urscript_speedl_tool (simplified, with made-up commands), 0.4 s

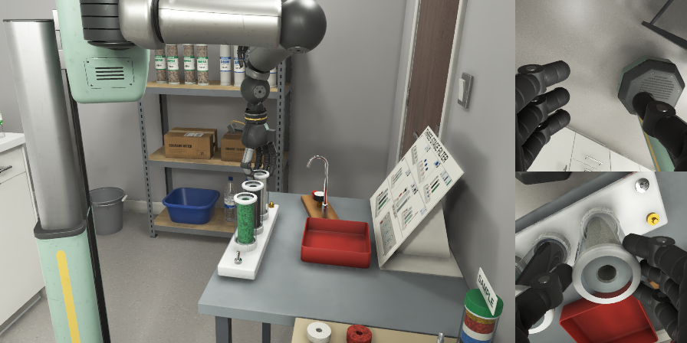R 1 409 1103, 3 100 4, 54 -5 84, 53, tips 0 -32 144, 23 26 146, 0 39 147, -23 32 147. L -31 175 1712, 1 100 -1, 35 -1 -94, 52, tips 0 36 145, 23 -33 147, 0 -34 146, -23 -34 146. Base. Camera 1429, 0 34 94, 100 0 0

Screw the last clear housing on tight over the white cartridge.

right: speedl(in_tool([-0.002, 0.002, -0.067, 0.00, 0.01, 0.01]), a=5)
right: rq_move(116)
right: set_thumb([0.000, -0.026, 0.000])
right: set_index([0.000, 0.040, 0.001])
right: set_middle([0.000, 0.025, -0.002])
right: set_ring([0.000, 0.027, -0.002])
left: speedl(in_tool([0.001, 0.001, 0.000, 0.00, 0.00, 0.00]), a=5)
left: rq_move(150)
left: set_thumb([0.000, 0.000, 0.000])
left: set_index([0.000, 0.000, 0.000])
left: set_middle([0.000, 0.000, 0.000])
left: set_ring([0.000, 0.000, 0.000])
set_base([0.000, 0.000, 0.000])
